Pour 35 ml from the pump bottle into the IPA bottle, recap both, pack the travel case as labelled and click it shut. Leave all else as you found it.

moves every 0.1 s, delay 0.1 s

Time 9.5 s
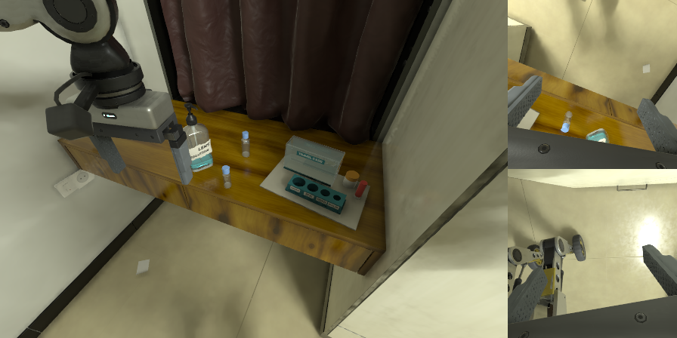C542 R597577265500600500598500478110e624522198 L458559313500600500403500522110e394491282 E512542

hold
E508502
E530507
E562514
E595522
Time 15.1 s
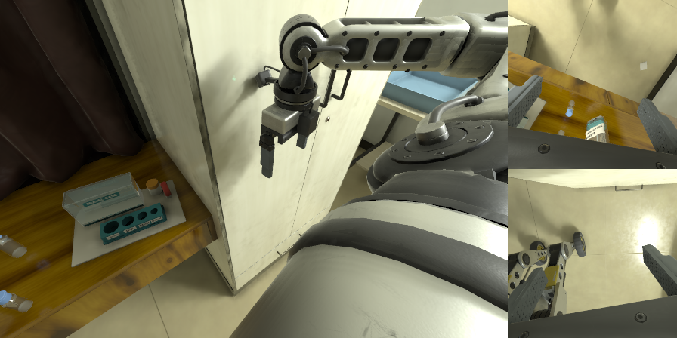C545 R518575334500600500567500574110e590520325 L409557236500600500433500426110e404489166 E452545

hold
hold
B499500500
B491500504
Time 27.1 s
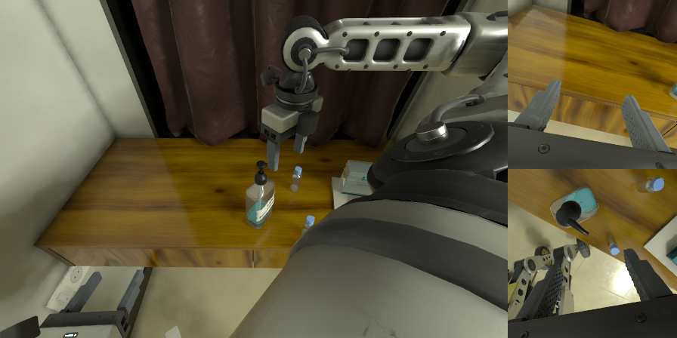C545 R523580336500600500577500563067e594523325 L441612290497533594600500503062e401568183 E452545

R508508514500541500500 L523518529504505500500
R508508515500543500500 L526520532504506500500
R508508515500545500500 L527521533505506500500e521523531
R509508514500545500500 L527521534505506499500e523522530
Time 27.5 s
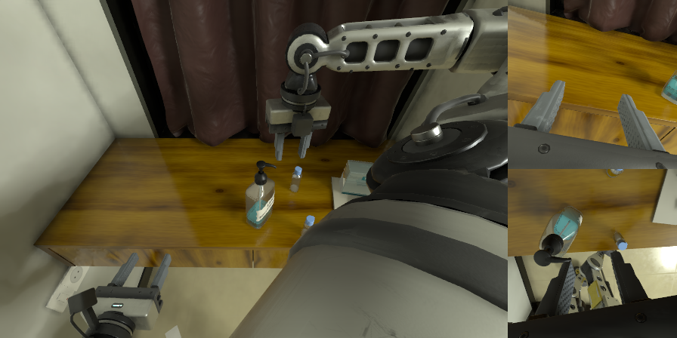C545 R526583342500600500600500506042e595521323 L451620302505527596600500495062e407578194 E452545

R509508514500544500500 L527522533504506499500e526522529
R508508515500544500500 L526522532504506499500e529521527
R508508515500545500500 L524519530504505500500e528517525
R508508515501545500500 L521517526503504500500e525512524
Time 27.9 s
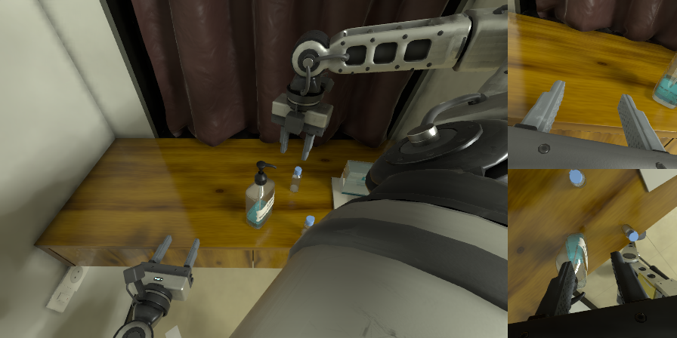C545 R530587348500600499582500443042e596519322 L463630317514520597599500486062e419588206 E452545

R509508515501544500500 L515512518502503500500
R509508515500544500500 L509507510501502499500
R508508514500545500500 L503503504
R508508514500545500500 L501501501500501500500
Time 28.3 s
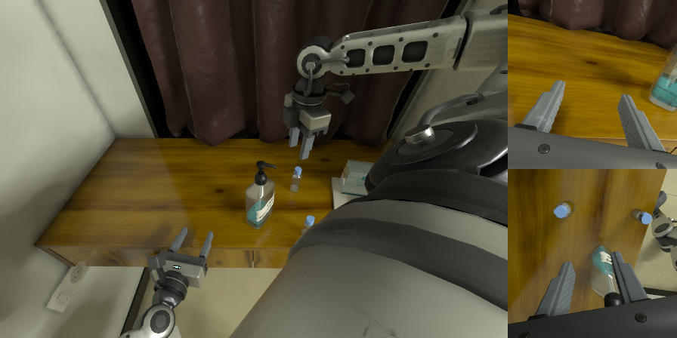C545 R534590355500600500529500404042e596518322 L469634324517517597598499482062e427591214 E452545

R508508515500544500500
R508508515500544500500
R508509514500544500500
R508508514501545500500
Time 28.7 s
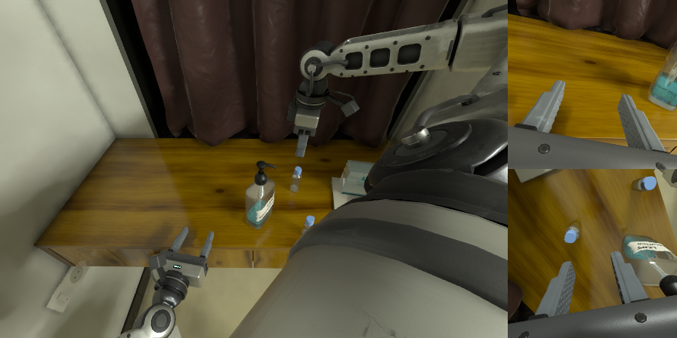C545 R537594361500600500463500407042e595519323 L469634324518518597598500482062e427591215 E452545

R508508515501545500500e500507502
R508509515500544500500e499507503
R508510515500544500500e497505504
R508512514500543500500
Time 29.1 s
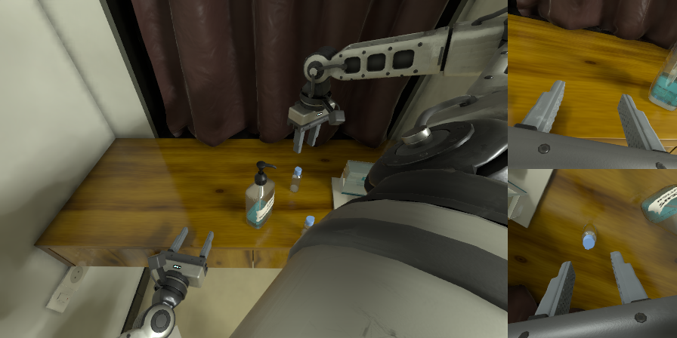C545 R541598368500600500414500450042e595521324 L469634324518518597598500482062e427591215 E452545

R506522511500533500500
R505532507500522500500
R502529503500511499500
R501519501
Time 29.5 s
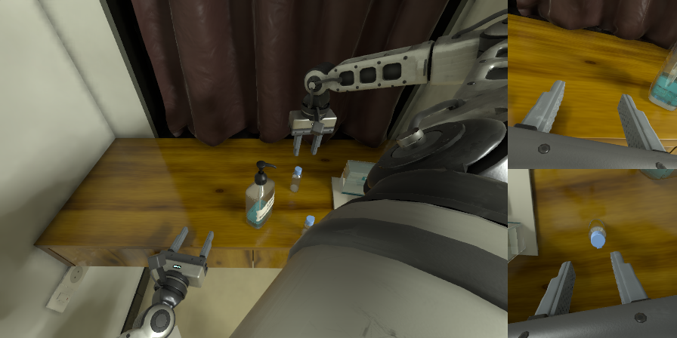C545 R544608372500600500400500491042e593524326 L469634324518518597598500482062e427591215 E452545

R500509500
hold
hold
hold
R498503499
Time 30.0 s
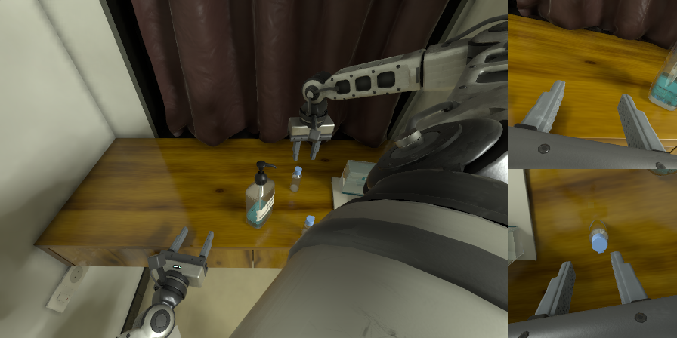C545 R544612372500600500400500492042e592526328 L469634324518518597598500482062e427591215 E452545

R497509498
R494517496
R493522495
R495522497
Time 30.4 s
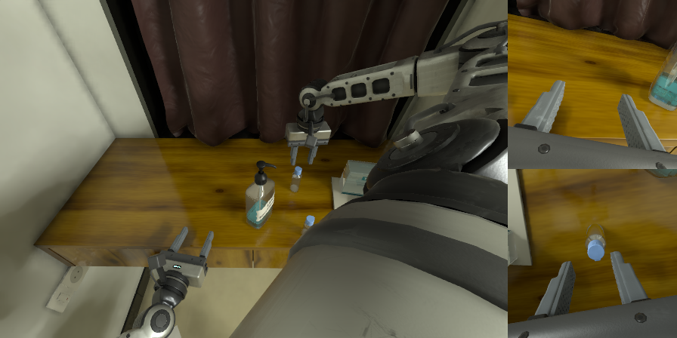C545 R542617371500600500400500492042e591528329 L469634324518518597598500482062e427591215 E452545

R498520499
R499515499
R500510500
R500505500
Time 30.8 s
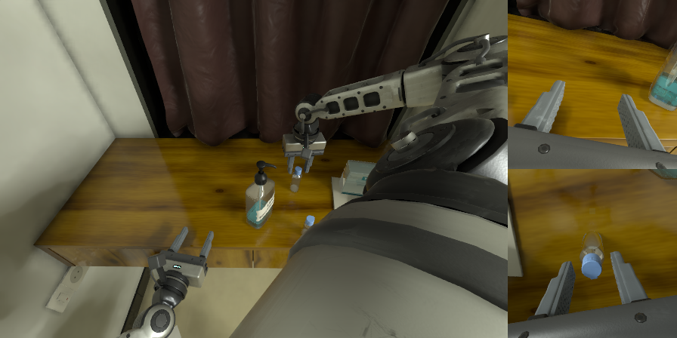C545 R541624370500600500400500492042e589533330 L469634324518518597598500482062e427591215 E452545

hold
hold
hold
R501500500500500500472
hold
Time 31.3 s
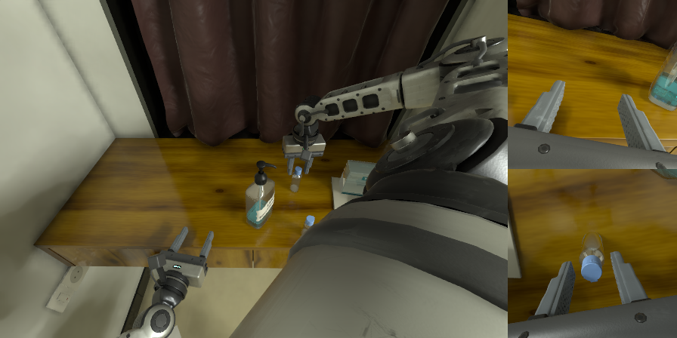C545 R541625370500600500400500492042e588533331 L469634324518518597598500482062e427591215 E452545

R500500500
hold
R499496500
R499490500
R491485502501501500490
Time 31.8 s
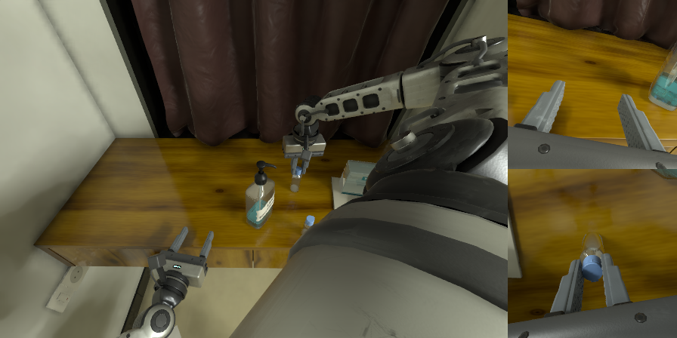C545 R541625370500600500400500492021e589533331 L469634324518518597598500482062e427591215 E452545

R478482505500504500500
R464485508500506500500
R454493509500508500500
R449498510500509500500
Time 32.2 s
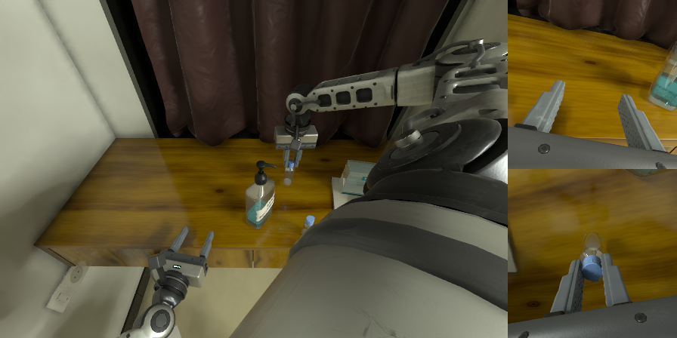C545 R532618372500600500400500497021e586536332 L469634324518518597598500482062e427591215 E452545

R447500511500509500500e461531517
R447500511500509500500e457527515
R447499510501508500500
R449500502501509500500
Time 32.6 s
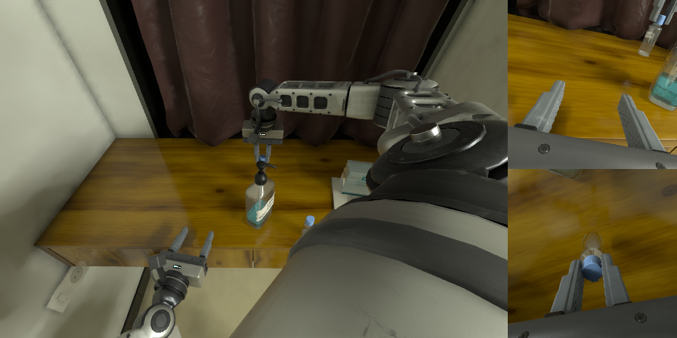C545 R509618377500600500401500510021e570550339 L469634324518518597598500482062e427591215 E452545

R451500491501510500500
R457499477500510501500
R467499463500510501500
R476500454500509500500
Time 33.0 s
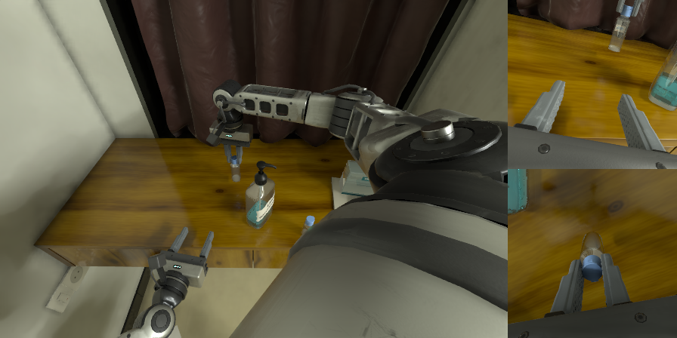C545 R489617373500600500403500525021e554558342 L469634324518518597598500482062e427591215 E452545

R479500451500509500500
R479500450499509500500
R479500450499509500500
R480503453500508500500
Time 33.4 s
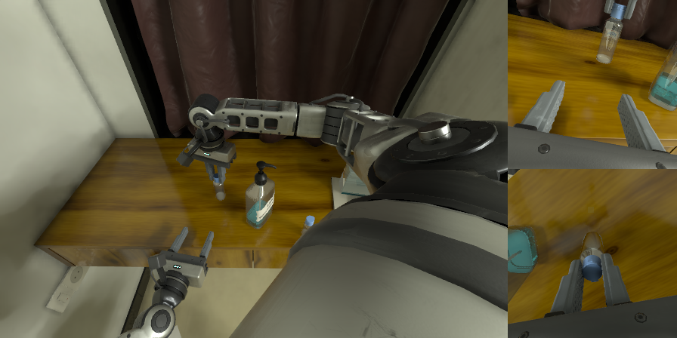C545 R478617353500600500407500538021e550562341 L469634324518518597598500482062e427591215 E452545

R482508458500508500500
R487512468499506500500
R493515482499503500500
R497515494500501500500
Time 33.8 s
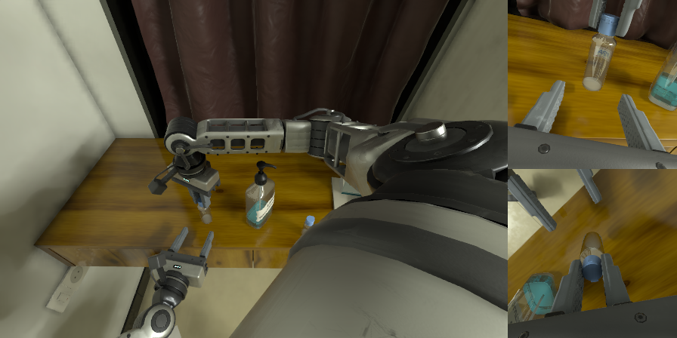C545 R471620335500600500412500548021e543568339 L469634324518518597598500482062e427591215 E452545

R499513499
R500508500
hold
hold
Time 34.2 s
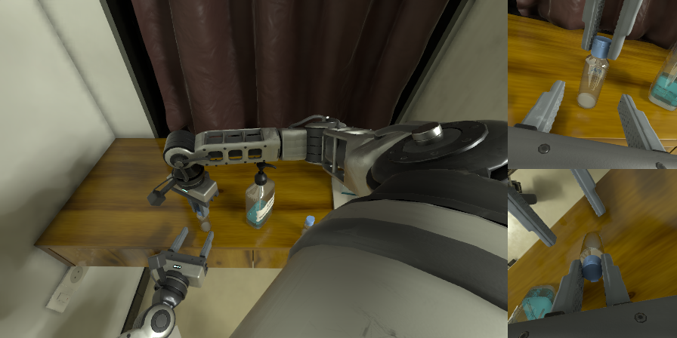C545 R470625333500600500413500548021e542570338 L469634324518518597598500482062e427591215 E452545

L501501507
L502503515
L504504523
L505505526
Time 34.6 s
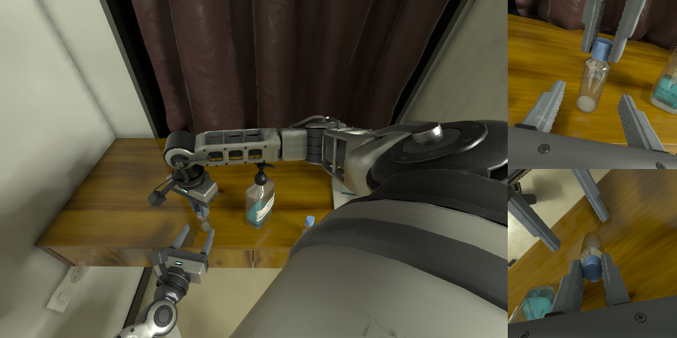C545 R470626333500600500413500548021e542570338 L469635327518517597598500482062e429591218 E452545

L504505524
L503504517
L501502509
hold
